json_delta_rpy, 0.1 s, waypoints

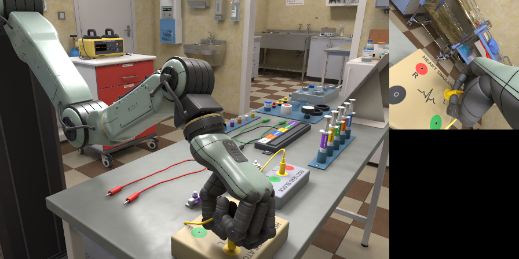R 818 4 54, 2 -28 -96, 100 10 -1, 0, tips 21 42 129, 25 69 131, 8 53 83, -13 50 73. Base. Camera 1053 -318 375, -66 68 -33, 72 70 1

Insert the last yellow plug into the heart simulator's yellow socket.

{"arm": {"position": {"x": 0.1, "y": -2.8, "z": 8.8}, "rotation": {"roll": -0.2, "pitch": 0.1, "yaw": 0.0}, "thumb": {"thumb_x": 1.4, "thumb_y": 7.1, "thumb_z": -2.6}, "index": {"index_x": 1.1, "index_y": -7.4, "index_z": -2.7}, "middle": {"middle_x": 0.0, "middle_y": 0.0, "middle_z": -1.4}, "ring": {"ring_x": 0.0, "ring_y": 0.0, "ring_z": -0.1}}, "base": {"forward": -0.1, "left": 0.0, "turn_left": 0.0}}
